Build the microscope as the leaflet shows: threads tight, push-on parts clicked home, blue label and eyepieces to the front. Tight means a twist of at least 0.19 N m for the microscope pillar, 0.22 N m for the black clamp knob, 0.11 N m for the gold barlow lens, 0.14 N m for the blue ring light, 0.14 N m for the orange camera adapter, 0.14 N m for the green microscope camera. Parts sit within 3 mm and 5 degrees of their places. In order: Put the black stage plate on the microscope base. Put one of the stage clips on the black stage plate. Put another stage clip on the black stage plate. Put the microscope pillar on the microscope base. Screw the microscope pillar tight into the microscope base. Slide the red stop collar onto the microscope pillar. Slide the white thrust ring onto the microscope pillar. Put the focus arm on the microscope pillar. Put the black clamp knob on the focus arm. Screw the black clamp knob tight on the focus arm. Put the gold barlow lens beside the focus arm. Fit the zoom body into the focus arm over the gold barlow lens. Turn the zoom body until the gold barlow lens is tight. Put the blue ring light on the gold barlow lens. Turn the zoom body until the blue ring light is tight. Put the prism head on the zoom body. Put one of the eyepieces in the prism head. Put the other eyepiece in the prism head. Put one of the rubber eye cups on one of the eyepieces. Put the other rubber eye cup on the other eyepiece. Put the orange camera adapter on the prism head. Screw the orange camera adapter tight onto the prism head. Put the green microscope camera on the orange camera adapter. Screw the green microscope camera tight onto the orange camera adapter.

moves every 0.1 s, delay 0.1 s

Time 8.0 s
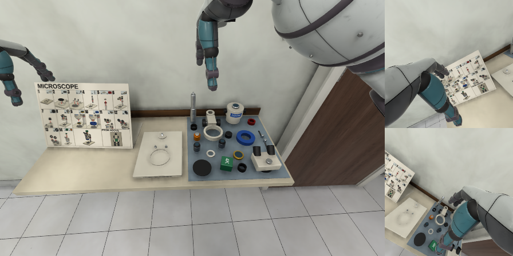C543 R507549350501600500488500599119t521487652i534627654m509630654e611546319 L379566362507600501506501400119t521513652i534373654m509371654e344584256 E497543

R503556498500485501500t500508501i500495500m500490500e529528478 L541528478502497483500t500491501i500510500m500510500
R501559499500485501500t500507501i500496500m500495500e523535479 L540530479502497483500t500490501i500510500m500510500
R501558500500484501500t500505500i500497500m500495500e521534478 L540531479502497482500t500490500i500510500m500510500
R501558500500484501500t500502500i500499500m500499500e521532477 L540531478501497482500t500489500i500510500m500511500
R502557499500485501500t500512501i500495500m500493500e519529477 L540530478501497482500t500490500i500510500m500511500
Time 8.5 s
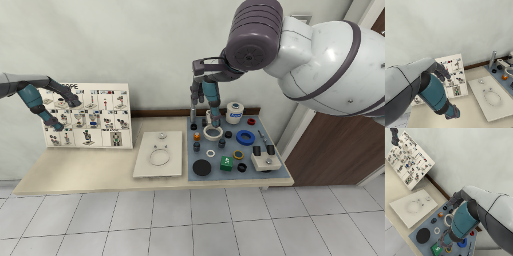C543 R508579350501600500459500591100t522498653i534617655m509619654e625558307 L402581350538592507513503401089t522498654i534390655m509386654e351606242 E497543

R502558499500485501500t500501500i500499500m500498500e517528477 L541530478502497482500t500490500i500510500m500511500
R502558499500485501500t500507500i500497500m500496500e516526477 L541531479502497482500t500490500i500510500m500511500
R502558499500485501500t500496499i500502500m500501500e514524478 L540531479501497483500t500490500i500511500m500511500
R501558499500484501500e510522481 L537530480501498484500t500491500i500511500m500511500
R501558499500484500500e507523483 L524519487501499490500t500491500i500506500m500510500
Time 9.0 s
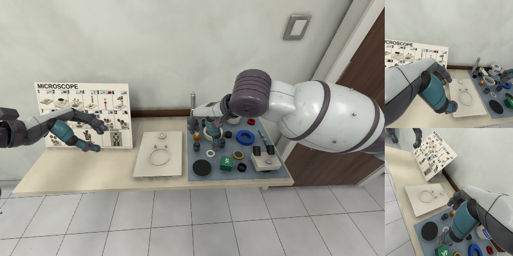C543 R508610349500600500435500576092t522503653i534615655m509615654e633572296 L425597339565575514520501402056t522482654i534407655m509404654e370632225 E497543

R501557499500486500500e504527483 Lt500490500i500506500m500505500
R501553500500490501500 L500500501500500499500t500490500i500504500m500505500
R501545500500494501500 Lt500499499i500503499m500502499
R501526500 Lt501489497i499508498m500509498
R500510500 Lt500498500i500501500m500502500
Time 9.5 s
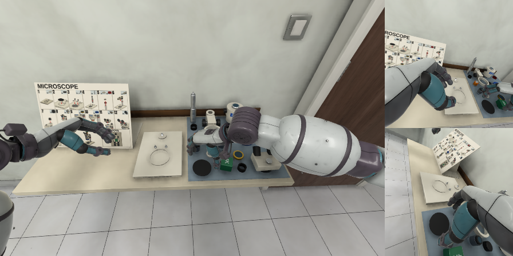C543 R508637348500600500422500562096t522500653i534616655m509616654e635584289 L429600337570570515520500402036t522471653i533416654m509414654e377639219 E497543

Lt500495500i500502500m500501500
Lt500488498i500505499m500504499
L500500500t499501500i500499500m500499500
Lt499505501i500496501m500498501
R500502499500499500500
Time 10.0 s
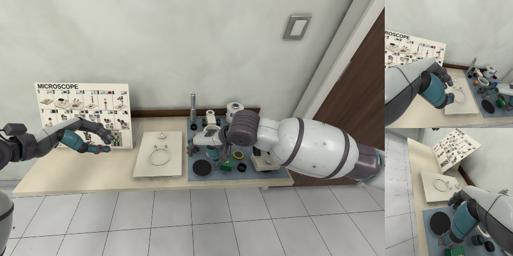C543 R508637349500600500422499562096t522500653i534616655m509616654e635586288 L429600337570570515520500402023t522463652i533420654m509418653e377639219 E497543

R499510498
R498518497
R498522498
R499520500
R500514500
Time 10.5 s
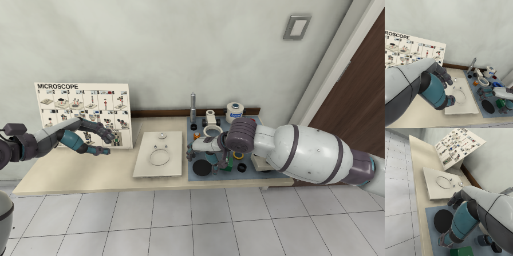C543 R507645348500600500421500562096t522500653i534616655m509616654e634589287 L429600337570570515520500402031t521468653i533416655m509416654e377638219 E497543

R500508500
R500503500
R500502500
hold
hold
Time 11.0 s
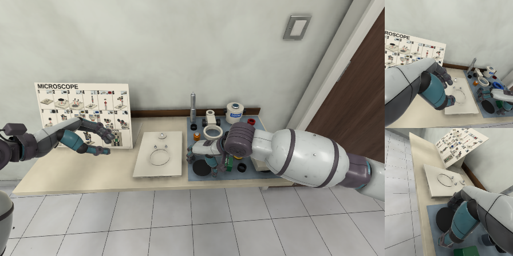C543 R507648348500600500421499562096t522500653i534616655m509616654e633591286 L429600337570570515520500402031t521468653i533416655m509416654e377638219 E497543

hold
Rt500504500i500498500m500497500
Rt500506500i500496500m500495500
Rm500495500
Rt500505500i500496500m500495500
Rt500505500i500496500m500495500
Rt500505500i500496500m500495500
Rt500505500i500496500m500495500
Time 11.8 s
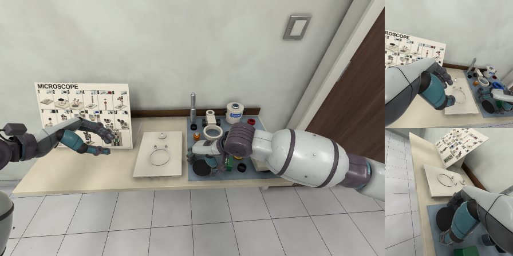C543 R507648348500600500421499562081t522508653i534611655m509609654e633591286 L429600337570570515520500402031t521468653i533416655m509416654e377639219 E497543

Rt500505500i500496500m500495500
Rt499500500i500496500m501500500
Ri500496500m500501500
Rt500503500i500500499m500498500
R500499500t501509500i500499500m500496500
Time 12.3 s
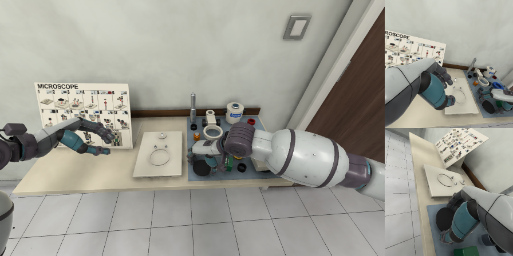C543 R507648348500600500421499562075t521510653i534605655m509606655e633591286 L429600337570570515520500402031t521468653i533416655m509416654e377639219 E497543

R500497500t501513500i500497500m500494499
R500494500t501513499i499495500m500494499
R500488500i499494500m500492499e502491504
R500482500i499494500
R500483500
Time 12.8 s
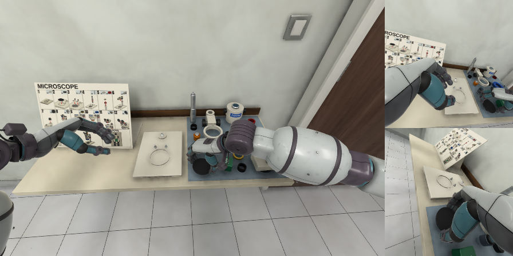C543 R507644348500600501421499562072t522513653i533606655m509605655e634589287 L429600337570570515520500402031t521468653i533416655m509416654e377638219 E497543

R500491500t500512500m500493499
hold
R500499500
Rt500512499i500494500m500493499
Rt500508499i500493500m500493500
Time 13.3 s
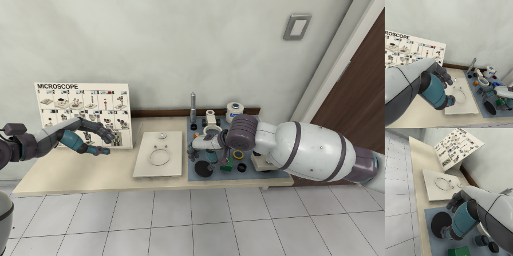C543 R507641348500600500421499562055t522523653i533601655m509598654e634587288 L429600337570570515520500402031t521468653i533416655m509416654e377638219 E497543

Rt499497500i501499500m500500501
Rt499498501i501498500m500499501
Rt500501501i501496500m500497501
Rt500503500i500495500m500495500
Rt500504500i500495500m500495500
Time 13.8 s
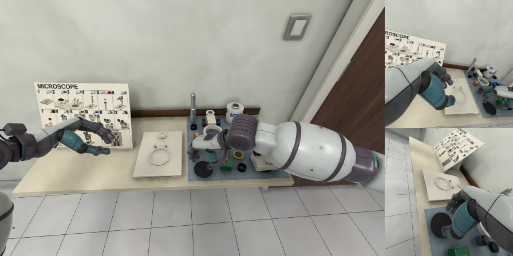C543 R507641348500600500421499562046t521527653i534594655m509593655e634587288 L429600337570570515520500402031t521468653i533416655m509416654e377638219 E497543

Rt500504500i500495500m500495500
Ri500495500m500495500
Rt500504500i500495500m500495500
Rt500504500i500495500m500495500
Rt500504500i500495500m500495500
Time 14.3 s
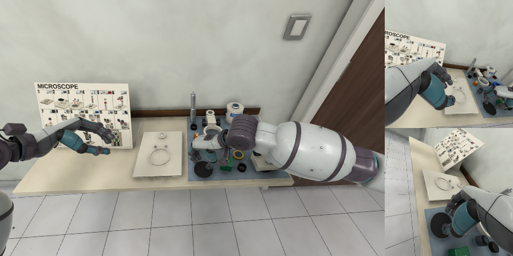C543 R507641348500600500421499562033t522532653i534586655m509585655e634587288 L429600337570570515520500402031t521468653i533416655m509416654e377638219 E497543

Rt500504500i500495500m500495500
Rt500504500i500495500m500495500
Rt500504500i500495500m500495500
Rt500505500i500495500m500495500
Rt499505500i500495500m500495500
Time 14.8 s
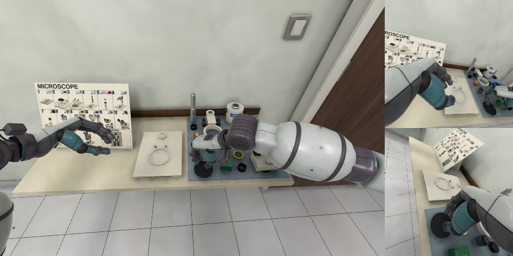C543 R507641348500600500421499562019t522538653i534578655m509577655e634587288 L429600337570570515520500402031t521468653i533416655m509416654e377638219 E497543

Rt499505500i500495500m500495500
Rt500505500i500494500m500495500
Rt500505500i500494500m500495500
Rt500505500i500494500m500494500
Rt500505500i500494500m500495500
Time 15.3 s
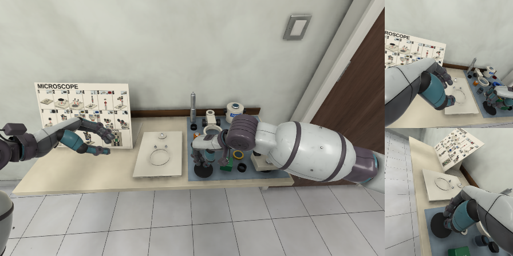C543 R507641348500600500421499562003t521546654i534570655m509569655e634587288 L429600337570570515520500402031t521468653i533416655m509416654e377638219 E497543

R501493499500496500500t500496500i500505500m500506500
R503480496500489500500t500491500i500511500m500511500
R504480495500487500500t500488500i500513500m500513500
R503495496499490500500t500488500i500512500m500512500
R502507498499494500500t500489500i500511500m500511500
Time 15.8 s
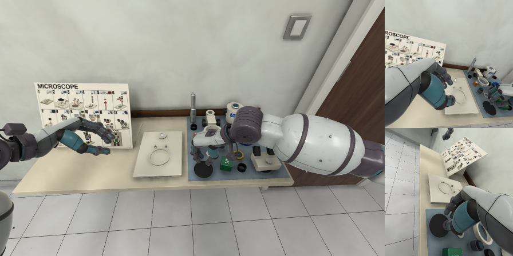C543 R509635346500600501413499550020t521538654i534578655m509578655e636583289 L429600337570570515520500402031t521468653i533416655m509416654e377639219 E497543

R501507500t500489500i500511500m500511500
R501503500500499500500t500489500i500511500m500511500
Rt500488500i500510500m500511500
R500500500t500488500i500510500m500511500
Rt500489500i500511500m500511500
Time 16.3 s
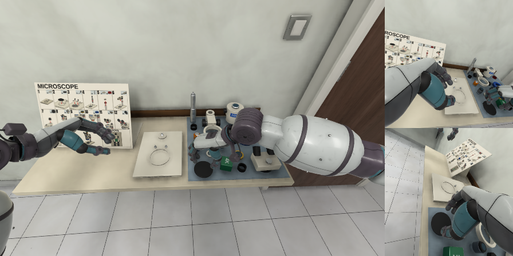C543 R509637346500600500411500546055t521521654i534596655m509596655e636583288 L429600337570570515520500402031t521468653i533416655m509416654e377638219 E497543

Rt500489500i500511500m500511500
Rt500489500i500511500m500510500
Rt500489500i500511500m500510500
Rt500491500m500508500
hold
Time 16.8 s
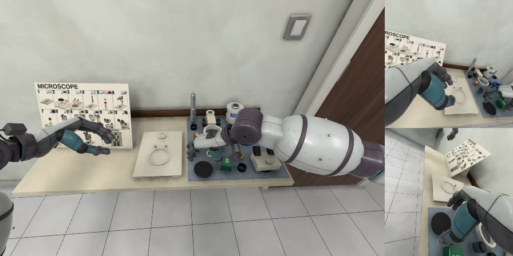C543 R509637346500600500412500547090t521503654i534614655m509613655e636583288 L429600337570570515520500402031t521468653i533416655m509416654e377638219 E497543

R500502500
R500510500
R500519500
R500523500
R500521500
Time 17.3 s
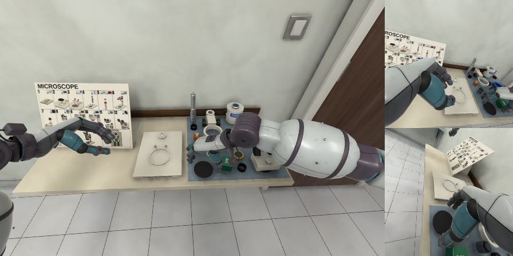C543 R509643346500600500412500547096t521499654i534616655m509616655e636585287 L429600337570570515520500402031t521468653i533416655m509416654e377638219 E497543

R500515500
R500508500
R500504500
hold
R500501500
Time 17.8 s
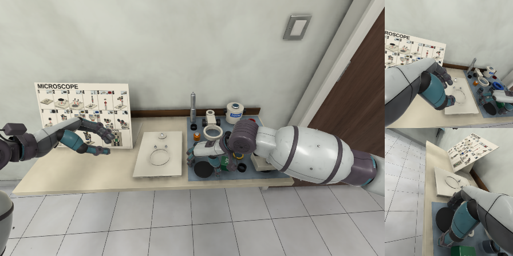C543 R509648346500600500412500547096t521499654i534616655m509616655e635588286 L429600337570570515520500402031t521468653i533416655m509416654e377638219 E497543

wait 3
Rt500501500i500499500m500497500
Rt500503500i500497500m500496500
Rm500495500
Rt500503500i500497500m500495500
Ri500497500m500495500
Rt500502500m500495500
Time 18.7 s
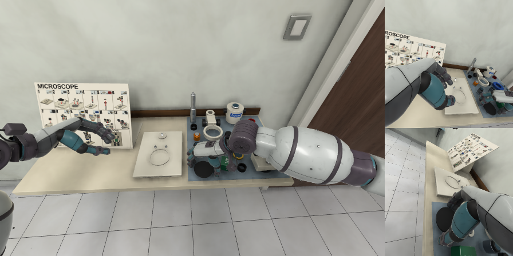C543 R509648346500600500412500547089t521502654i534613655m509611655e635588286 L429600337570570515520500402031t521468653i533416655m509416654e377638219 E497543

Rt500502500i500497500m500495500
Rt500502500i500497500m500495500
Rt500502500i500497500m500500499
Rt500502500i500497500
Rt500502500i500497500m500501500
Rt500502499i500497499
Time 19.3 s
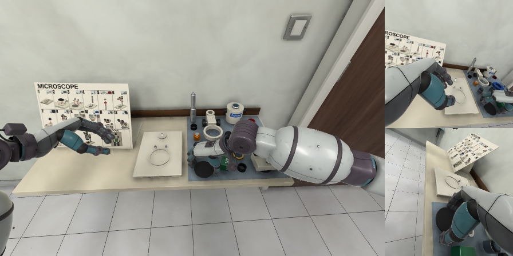C543 R509648346500600500412500547080t521506654i534607655m509606654e635588286 L429600337570570515520500402031t521468653i533416655m509416654e377638219 E497543

Rt500503499i500496499
Rt500503500i500495500
Rt500501500i500499500
Rt500506500i499498500m500497499
Rt501510500i499496500m500495499
Rt501513500i499494500m500494499
Ri500493500
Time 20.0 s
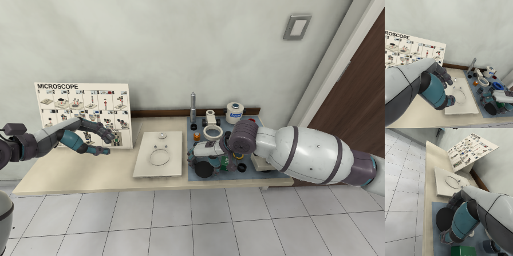C543 R509648346500600500412500547074t521510653i534604654m509605654e635588286 L429600337570570515520500402031t521468653i533416655m509416654e377638219 E497543

R500499500t501512500i500491500m500494500
R500497500
R500494500e501494503
R500489500
R500482500
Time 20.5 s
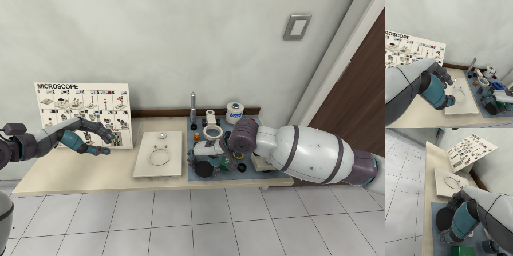C543 R509647346500600500411500547072t521510653i534603655m509603654e635587287 L429599337570570515520500402031t521468653i533416655m509416654e377638219 E497543

R500482500
R500490500
R500497500
hold
hold
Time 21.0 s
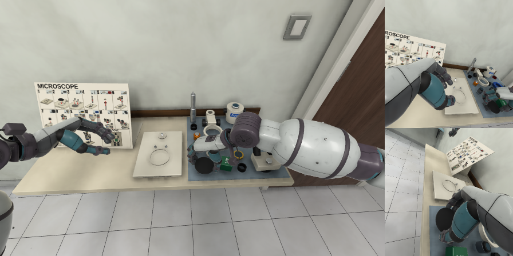C543 R509641346500600500412500547072t521510653i534602655m509603654e636584288 L429599337570570515520500402031t521468653i533416655m509416654e377638219 E497543

hold
R477498507
R455496514500500499500
R444496517e453512538
R444497517501500499500e452509535
R445495516e451508532
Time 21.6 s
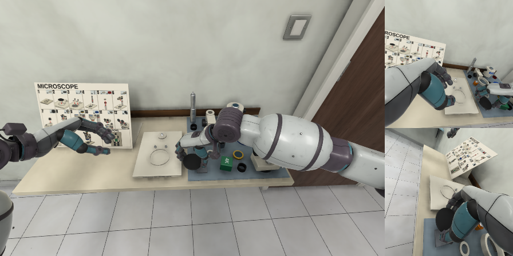C543 R494640350501600500412501547072t521510653i534602655m509603655e623588298 L429599337569570515520500402031t521468653i533416655m509416654e377638219 E497543

R446495515e451507529
R446495516e450505527
R449498515502500500500e452504523
R464506511
R482514506501500500500
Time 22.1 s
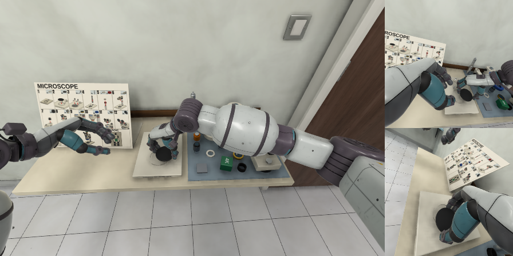C543 R465638359501600501411501547072t521510653i534602655m509603654e596591314 L429599337569570515520500402031t521468653i533416655m509416654e377638219 E497543

R494512502
R498505500t500511499i499493499m500494499
Rt500509499i499493499m500493499
Rt499499500i500498500m500499500
Rt499499501i501498501m500498501
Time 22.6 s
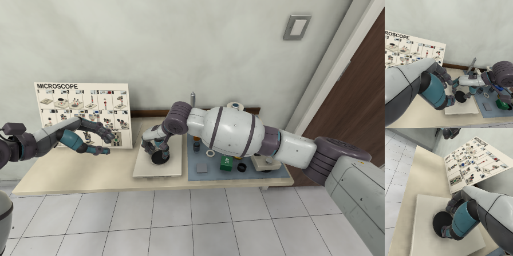C543 R460642361501600501411501547046t522526653i533591654m509595653e591593315 L429599337570570515520500402031t521468653i533416655m509416654e377638219 E497543

Rt499501501i501497501m500497501
hold
Rt500505500i500495500m500495500
Rt500505500i500494500m500495500
Rt500505500i500494500m500495500
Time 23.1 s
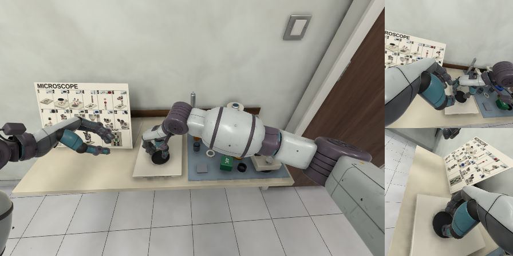C543 R460642361501600502411500547040t521528654i534587655m509591654e591593315 L429599337570570515520500402031t521468653i533416655m509416654e377638219 E497543

Rt500505500i500494500m500495500
Rt500505500i500494500m500495500
Rt500505500i500494500m500495500
Rt500505500i500494500m500495500
Rt500505500i500494500m500495500
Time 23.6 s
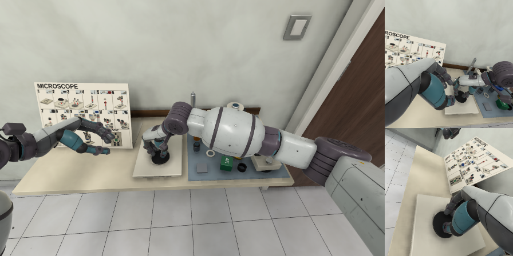C543 R460642361501600502411500547023t522536654i534577655m509583654e591593315 L429599337570570515520500402031t521468653i533416655m509416654e377638219 E497543

Rt500505500i500494500m500495500
Rt500505500i500494500m500495500
Rt500505500i500494500m500495500
Rt500506500i500494500m500495500
Rt499506499m500495500
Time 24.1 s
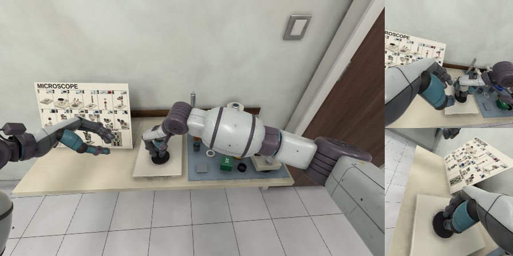C543 R460642361501600502411500547007t522544654i534568655m509575654e591593315 L429599337570570515520500402031t521468653i533416655m509416654e377638219 E497543

R500501500t499506499m500495500
R500502500m500495500
R500503500t500503500m500495500
R500503500t501501500i499499499m500499500
R500503500t501506498i499497498m500498498
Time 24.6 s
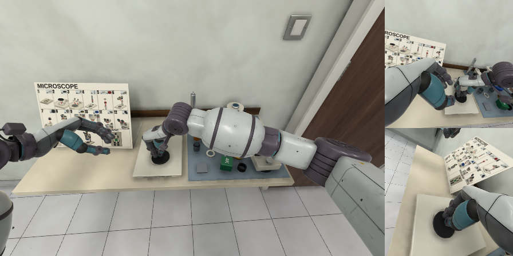C543 R460643361501600502411500547000t521551653i534564655m509567655e591594315 L429599337570570515520500402031t521468653i533416655m509416654e377638219 E497543

Rt501509497i498495498m500496498
R500504500t502511497i499495498m500495498
Rt502510497
Ri499495498
Rt501509497m499497498
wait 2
R500503501t502509497
R500502501
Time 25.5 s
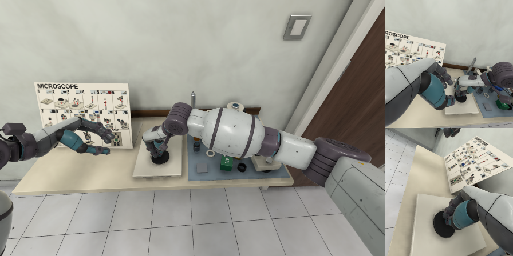C543 R460643361501600502411500546000t521553652i534564654m509565653e591594315 L429599337570570515520500402031t521468653i533416655m509416654e377638219 E497543

hold
R499502502
R498502502
R498502502
R498502502
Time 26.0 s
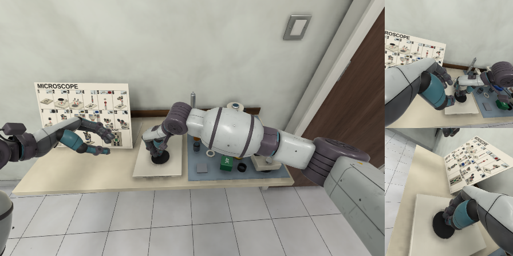C543 R459643362501600502411501547000t521553652i534564654m509565653e590594315 L429599337570570515520500402031t521468653i533416655m509416654e377638219 E497543

R498502503
hold
R499502501
hold
R499503500
hold
R500503500
hold
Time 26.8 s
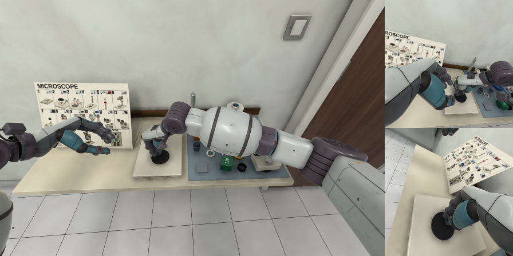C543 R459643362501600502412500547000t521554652i534564654m509565653e589594315 L429599337570570515520500402031t521468653i533416655m509416654e377638219 E497543

hold
R500496500t501506498i499497499m500498499
R500489500t501495500i500506500m500506500
R499483500t500483501i500513501m500513501
R499484500t500479501i502518501m500514501
R500490500t500485501i500514500m500512501
R500496500t500493500
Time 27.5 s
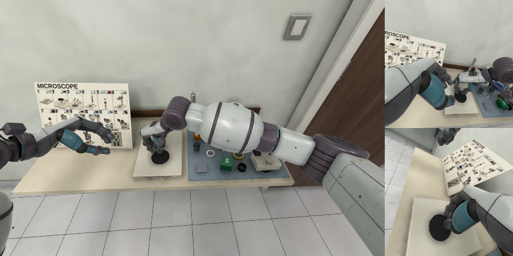C543 R459637362501600502412500547016t521540653i534576655m509577654e590592316 L429599337570570515520500402031t521468653i533416655m509416654e377638219 E497543

hold
hold
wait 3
Rt500495501i499507502m500496497
Rt499481503i496522503m499481483
Rt500467501i494532501m499474463
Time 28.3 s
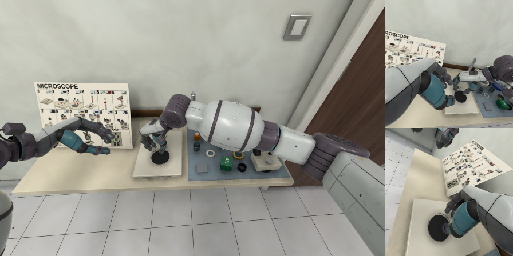C543 R459636362501600502412500547031t521532653i534585655m509582654e590591316 L429599337570570515520500402031t521468653i533416655m509416654e377638219 E497543

Rt501465499i491535497m500479451
Rt501472496i493524495m501491460
Ri494512496m501497481
Rm500499493
Rm500500496
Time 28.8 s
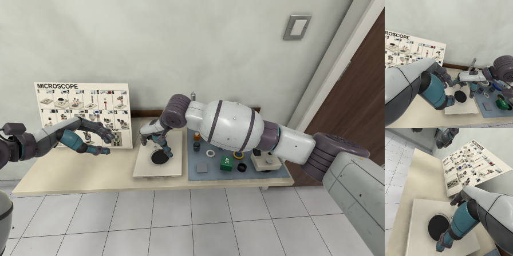C543 R459636362501600502412500547080t522488653i523625654m508554596e590591316 L429599337570570515520500402031t521468653i533416655m509416654e377638219 E497543

Rm500501497
hold
hold
hold
R502501499500507500500t500507501i500496500
R504502499500513501500t500509501i500495500
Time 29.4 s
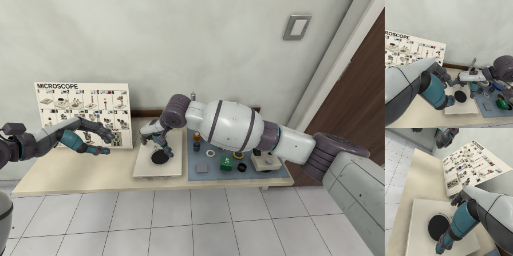C543 R459636362501600502412500548083t522487652i522625654m508554593e590591316 L429599337570570515520500402031t521468653i533416655m509416654e377638219 E497543

R504502498500515501500t500508501i500496500e503506495
R504502498500515501500t500505500i500501499
R503506499500513500500i500503498
R502511498499509500500i500504498
R501508500500505500500i500505498
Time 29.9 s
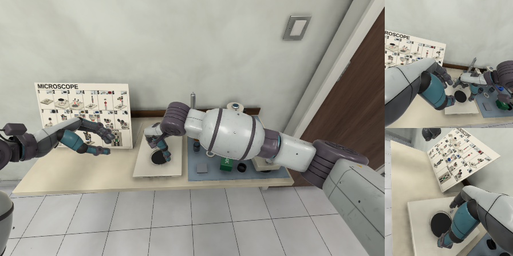C543 R461639362500600500427500569066t522498653i522614657m508554593e590596314 L429600337570570515520500402031t521468653i533416655m509416654e377638219 E497543

R501504500500503500500i500505498
Rt500502500i500508498
Rt500506501i500504499m500500498
Rt499499500i499507498m500500501
Ri499504498m500500501
R500501500t500497500m500500501
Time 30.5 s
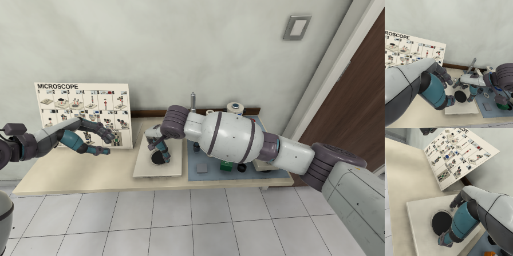C543 R461641361500600500430500571064t521500654i522615657m508554593e590597313 L429600337570570515520500402031t521468653i533416655m509416654e377638219 E497543

R500504500t500499500i500504498
R500508500i500504498
R500509500i500505498
R499507501t500502500i500507498
R498504502t500507501i500502500m500500497
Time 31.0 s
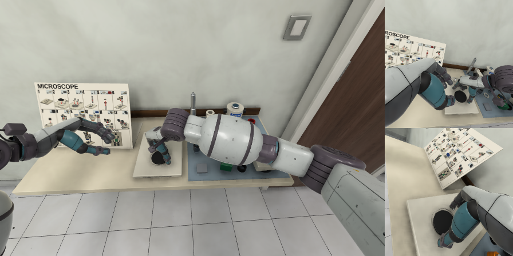C543 R461644361500600500430500571066t521498653i522614657m508554593e590599312 L429600337570570515520500402031t521468653i533416655m509416654e377638219 E497543

R497501503t500512501i500497500m500499496
R496500504t500511501i500495501m500500496
R495499505i500495500m500500496
R494500505t500489499i500508498m500500504
R495501505i500508497m500500505
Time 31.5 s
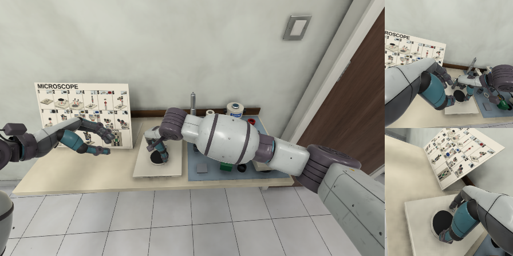C543 R459644364500600500430500571052t521510655i522610657m508554588e588599313 L429600337570570515520500402031t521468653i533416655m509416654e377638219 E497543

R497501503
Rt500495499
R500498500
R500495500t500499500
R500488500t500501500e502492504
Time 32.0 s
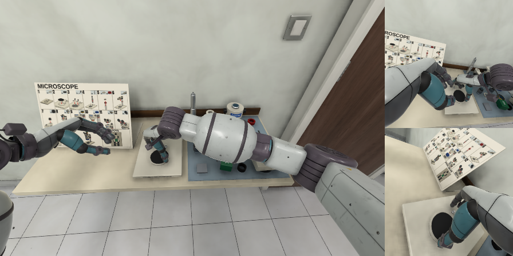C543 R458644365500600500430500571069t521497653i522618655m508554593e586599313 L429600337570570515520500402031t521468653i533416655m509416654e377638219 E497543

R500482500t500501500
R500478500
R500478500
R500485500
R500494500
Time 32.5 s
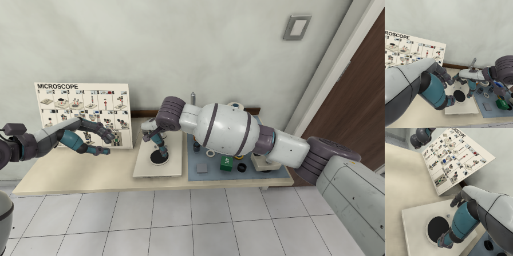C543 R458634365500600500430500571068t521498653i522618655m508554593e586595316 L429600337570570515520500402031t521468653i533416655m509416654e377639219 E497543

hold
hold
hold
R520500504500507500500t500504500i500496500
R541499509500515500500t500507500i500492500e528500489
R550499511500519500500t500510500i500490500e533500487
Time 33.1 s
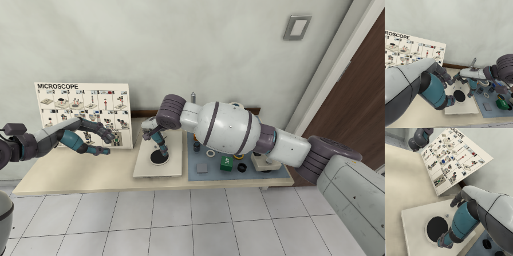C543 R461633365500600500433500574066t521499653i522617655m508554593e589594315 L429600337570570515520500402031t521468653i533416655m509416654e377638219 E497543

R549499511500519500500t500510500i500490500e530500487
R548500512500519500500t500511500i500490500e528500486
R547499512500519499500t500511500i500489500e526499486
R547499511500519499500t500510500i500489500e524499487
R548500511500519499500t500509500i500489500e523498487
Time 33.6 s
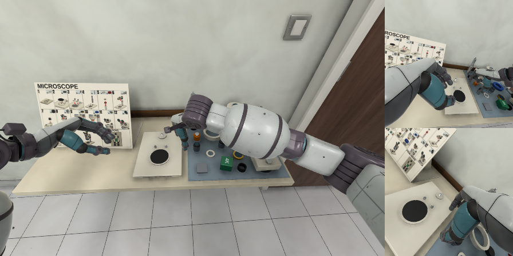C543 R487633372499600500463500593042t521515653i522600655m508554593e605594308 L429599337570570515520500402031t521468653i533416655m509416654e377638219 E497543

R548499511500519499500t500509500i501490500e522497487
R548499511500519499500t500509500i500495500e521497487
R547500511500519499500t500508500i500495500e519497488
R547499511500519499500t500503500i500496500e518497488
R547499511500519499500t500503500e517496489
